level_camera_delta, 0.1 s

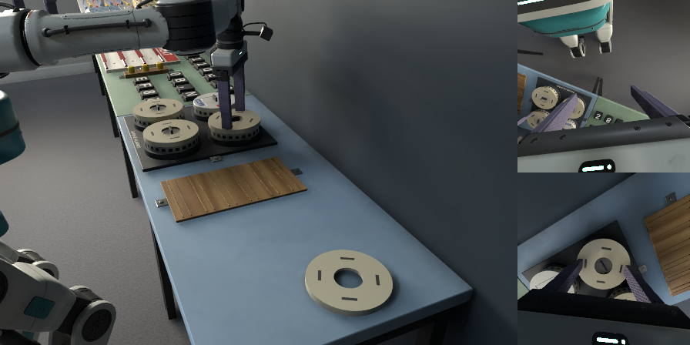R -70 428 1011, 0 100 0, -24 0 -97, 100. L -527 198 1092, 0 100 0, -81 0 59, 128. Base. Camera 483, -1 51 86, 100 2 0

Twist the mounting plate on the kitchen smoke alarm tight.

R501516500500545500500 L502500501500500500500 B500500500
